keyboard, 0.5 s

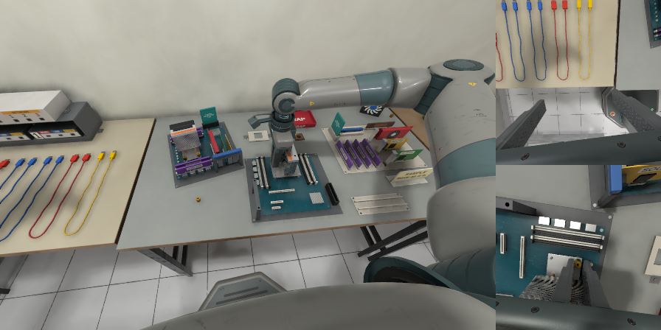R 98 525 429, 0 100 0, -10 0 99, 17. L -556 257 191, 0 100 0, 97 0 23, 128. Base. Head -12 52. Camera 564, 0 79 62, 100 0 0

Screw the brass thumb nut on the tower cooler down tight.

R> d16 s7 x1 L> a1 f1 w1
